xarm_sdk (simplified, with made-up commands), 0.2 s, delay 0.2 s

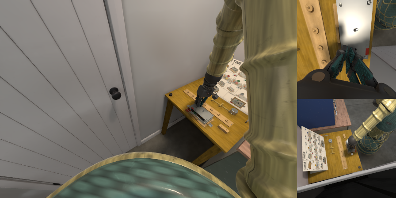R 674 -265 870, -1 0 -100, -36 93 1, 8. Camera 130 14 1414, 69 12 -72, 17 -98 0
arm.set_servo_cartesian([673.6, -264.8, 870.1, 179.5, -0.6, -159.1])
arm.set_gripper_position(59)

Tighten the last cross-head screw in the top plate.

arm.set_servo_cartesian([673.2, -265.3, 870.5, 179.4, -1.1, -158.3])
arm.set_gripper_position(113)
